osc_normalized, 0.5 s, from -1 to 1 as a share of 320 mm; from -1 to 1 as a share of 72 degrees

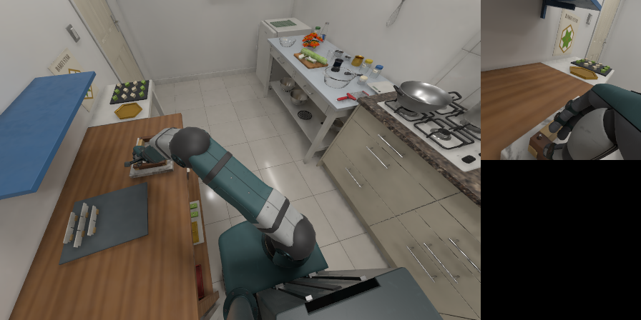R 591 539 88, 2 51 -86, 96 24 16, 14, tips 15 32 125, 24 61 126, 7 62 125. Base. Camera 11 155 753, 56 -15 -81, -25 -97 0

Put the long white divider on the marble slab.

[-0.278, 0.284, 0.003, -0.221, -0.227, 0.378, 0.73, 0.000, -0.003, 0.006, 0.000, 0.000, 0.003, 0.000, -0.007, 0.003, 0.000, 0.000, 0.000]
